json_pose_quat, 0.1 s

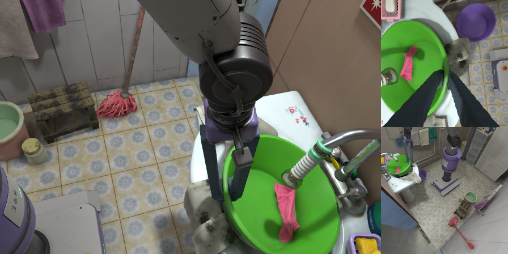R 633 -173 906, 17 -5 -98, -95 26 -18, 2. Camera 404 -392 1580, 25 50 -83, 95 -30 10
{"arm": {"position": [0.633, -0.173, 0.906], "rotation": [0.054, -0.604, 0.792, -0.072], "gripper": 0.002}}

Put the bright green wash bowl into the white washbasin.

{"arm": {"position": [0.633, -0.172, 0.893], "rotation": [0.062, -0.602, 0.791, -0.087], "gripper": 0.000}}
